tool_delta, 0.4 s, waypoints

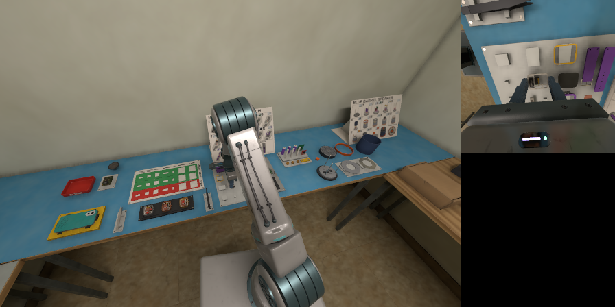R -2 736 535, 0 100 0, -24 0 97, 43. Base. Camera 772, 0 70 72, 100 0 0

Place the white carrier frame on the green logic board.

R332520498500500500497 B500500500
